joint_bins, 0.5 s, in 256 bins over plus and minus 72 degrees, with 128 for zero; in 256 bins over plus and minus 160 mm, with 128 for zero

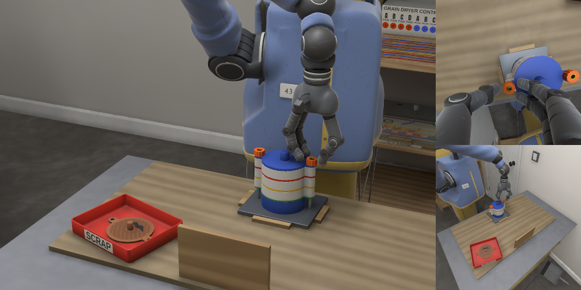R joints 145 15 -120 120 -52 39 -46, 574 38 175, 1 0 -100, -49 -87 0, 31, tips 0 -27 177, 15 26 178, -15 26 178. Torso joints 449. Base. Camera 2094 104 874, -90 -17 -41, -18 98 -1

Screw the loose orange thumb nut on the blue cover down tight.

134 124 120 129 140 131 35 53 128 128 128 128 128 128 128 128 128 128 128 128 128
